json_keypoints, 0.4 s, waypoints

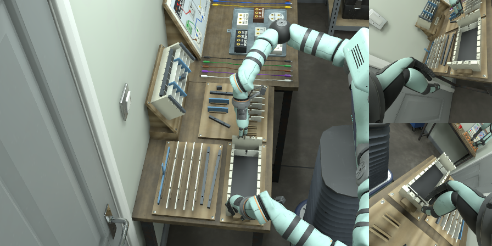R 485 -47 116, -1 -24 -97, -2 97 -24, 14, tips 13 26 104, 18 53 105, 4 52 105. L 478 348 189, 0 -1 -100, -77 64 0, 18, tips 13 -24 105, 18 -54 105, 4 -55 105. Base. Camera 462 1104 1523, 13 -63 -76, -99 -14 -6
{"right": {"points": [486.0, -17.2, 232.3, 485.2, -63.2, 120.1, 484.6, -29.9, 111.7], "thumb": [13.2, 25.7, 104.1], "index": [17.7, 52.7, 105.1], "middle": [3.7, 52.4, 105.1]}, "left": {"points": [478.0, 348.9, 308.5, 463.6, 360.3, 188.5, 492.5, 336.2, 188.6], "thumb": [12.8, -24.4, 104.6], "index": [17.8, -54.4, 105.5], "middle": [3.5, -54.8, 105.5]}, "base": [0.0, 0.0, 0.000]}

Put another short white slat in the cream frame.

{"right": {"points": [482.7, -186.3, 227.5, 482.6, -187.2, 106.3, 482.4, -153.2, 110.9], "thumb": [13.2, 25.8, 104.0], "index": [17.7, 53.0, 104.8], "middle": [3.7, 52.5, 105.0]}, "left": {"points": [478.1, 347.0, 309.1, 463.5, 358.9, 189.1, 492.7, 334.4, 189.2], "thumb": [12.9, -24.0, 104.7], "index": [17.7, -54.7, 105.5], "middle": [3.5, -55.0, 105.6]}}
